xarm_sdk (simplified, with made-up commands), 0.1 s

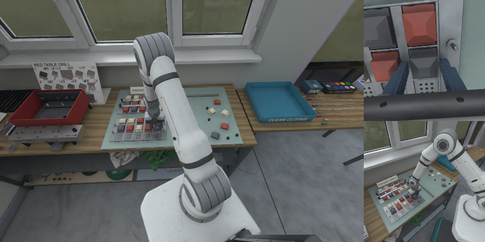R 552 6 35, 0 0 -100, -42 -91 0, 49. Base. Head -27 52. Camera -9 116 793, 55 -28 -79, -46 -89 0
arm.set_servo_cartesian([551.7, 6.4, 35.2, -179.9, -0.2, -24.6])
arm.set_gripper_position(381)
base.move(0.0, 0.0, 0.0)
head.move(-27.1, 52.0)

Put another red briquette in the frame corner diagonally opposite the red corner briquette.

arm.set_servo_cartesian([551.6, 6.5, 35.2, -179.9, -0.2, -24.6])
arm.set_gripper_position(420)
base.move(-0.1, 0.0, 0.0)
